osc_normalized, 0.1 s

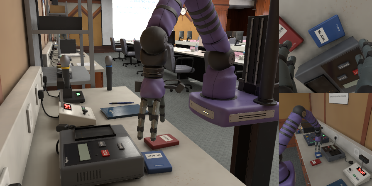R 486 289 122, 0 0 -100, 53 85 0, 126, tips 18 -74 147, 18 74 147, -18 74 147, -18 -75 147. Camera 737 956 399, -29 -93 -24, -95 30 0

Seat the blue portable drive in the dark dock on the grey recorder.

[-0.022, 0.016, -0.026, 0.000, 0.000, 0.227, -1.00, 0.000, 0.000, 0.000, 0.000, 0.000, 0.000, 0.000, 0.000, 0.000, 0.000, 0.000, 0.000]
